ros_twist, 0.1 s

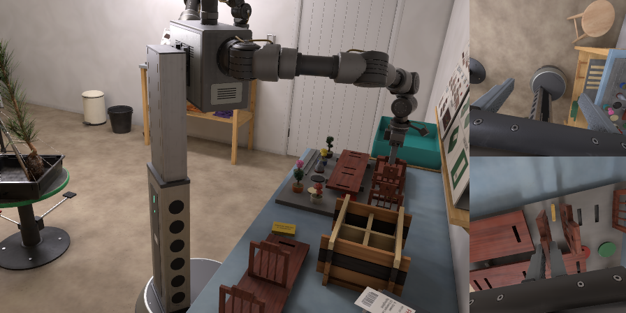R 615 -429 167, 0 0 -100, -76 -65 0, 9. L 360 361 424, 0 0 -100, 50 -87 0, 110. Base. Camera -504 -1345 732, 41 82 -40, 90 -44 4

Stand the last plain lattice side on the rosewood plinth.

right_twist: {linear: {x: -0.066, y: 0.015, z: 0.225}, angular: {x: 0.01, y: -0.02, z: 0.24}}
right_gripper: {position: 0.000}
left_twist: {linear: {x: 0.000, y: 0.000, z: 0.000}, angular: {x: 0.00, y: 0.00, z: 0.00}}
left_gripper: {position: 0.110}
cmd_vel: {linear: {x: 0.000, y: 0.000}, angular: {z: 0.00}}
